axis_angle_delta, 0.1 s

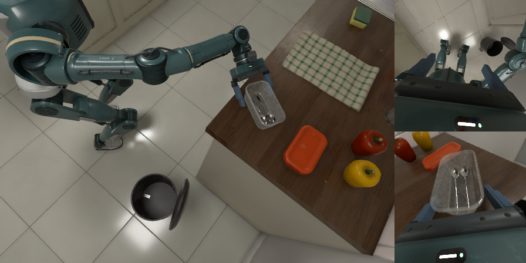R 684 -390 937, 22 -86 -46, -97 -24 -1, 107. L 351 -29 1201, 0 0 -100, 0 -100 0, 110. Camera 349 -708 1595, 15 33 -93, 97 -21 8

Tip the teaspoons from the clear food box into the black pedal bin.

right position: -0.7 -0.1 0.0; rotation: 0.04 0.73 0.68 0.1; gripper: 9.2
